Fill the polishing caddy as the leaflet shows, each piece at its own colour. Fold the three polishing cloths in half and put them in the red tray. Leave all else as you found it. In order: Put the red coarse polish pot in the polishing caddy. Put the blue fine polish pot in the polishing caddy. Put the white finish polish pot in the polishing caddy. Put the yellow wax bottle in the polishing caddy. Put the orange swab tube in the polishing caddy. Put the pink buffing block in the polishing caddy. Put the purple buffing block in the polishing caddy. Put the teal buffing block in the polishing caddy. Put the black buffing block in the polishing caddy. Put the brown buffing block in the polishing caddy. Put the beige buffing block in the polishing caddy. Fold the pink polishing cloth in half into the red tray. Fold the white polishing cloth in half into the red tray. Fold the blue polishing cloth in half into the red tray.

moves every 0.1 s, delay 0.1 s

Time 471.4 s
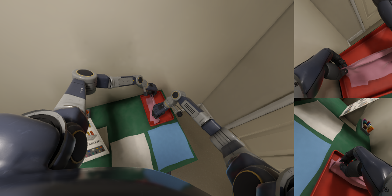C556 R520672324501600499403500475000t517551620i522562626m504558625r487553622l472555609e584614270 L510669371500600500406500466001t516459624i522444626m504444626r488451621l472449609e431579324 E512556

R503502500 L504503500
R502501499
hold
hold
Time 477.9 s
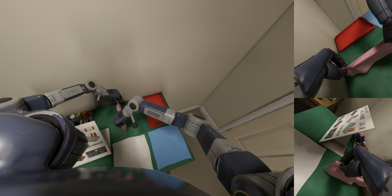C556 R458661305500600500403500475000t517551620i522562626m504558625r487553622l472555609e554610286 L442661350500600500406500466001t516459624i522444626m504444626r488451621l472449609e383574285 E512556

hold
hold
hold
R503502499 L503502500
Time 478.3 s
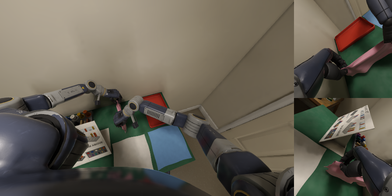C556 R458661305500600500403500475000t517551620i522562626m504558625r487553622l472555609e554610286 L442661350500600500406500466001t516459624i522444626m504444626r488451621l472449609e383574284 E512556

R505505499 L505505501
R506507500 L506507501
R506507501 L505506501
R507507501 L506506501
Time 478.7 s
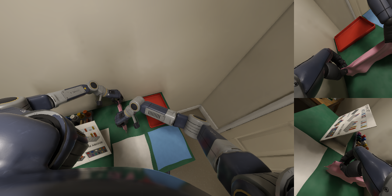C556 R460664306500600500403500475000t517551620i522562626m504558625r487553622l472555609e555611285 L444664351500600500406500466001t516459624i522444626m504444626r488451621l472449609e385576286 E512556

R507507500 L507507501
R507507500 L507507501
R508507501 L507507501
R509508501500500499500e505500500 L508507501
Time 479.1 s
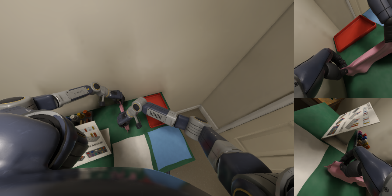C556 R462667307500600500403500475000t517551620i522562626m504558625r487553622l472555609e557612283 L446667351500600500406500466001t516459624i522444626m504444626r488451621l472449609e386577288 E512556

R510508501 L510507502
R510507502 L511507503
R511508502 L511508502
R513509502 L512508502
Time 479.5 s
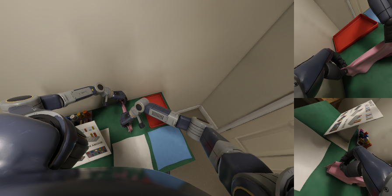C556 R467671308500600500403500475000t517551620i522562626m504558625r487553622l472555609e559613283 L450671353500600500406500466001t516459624i522444626m504444626r488451621l472449609e388580291 E512556

R513509502 L513508503
R514508503 L514508503
R514509503 L514509503
R515509503 L514509503
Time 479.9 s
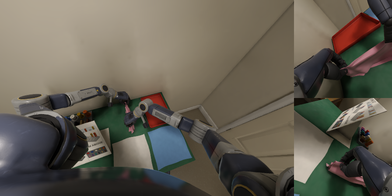C556 R473676310500600500403500475000t517551620i522562626m504558625r487553622l472555609e562615280 L456676355500600500406500466001t516459624i522444626m504444626r488451621l472449609e393583296 E512556

R515508503 L514508504
R515508503 L514508504
R514509503 L515508503
R515508504 L515507503
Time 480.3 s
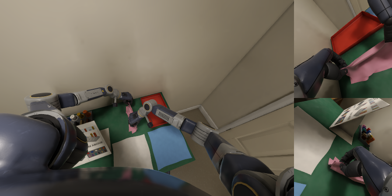C556 R479680312500600500403500475000t517551620i522562626m504558625r487553622l472555609e565617277 L462680357500600500406500466001t516459624i522444626m504444626r488451621l472449609e397586300 E512556

R515507504 L515507503
R514507503 L514507503
R513507502 L514507503
R513507503 L513506504
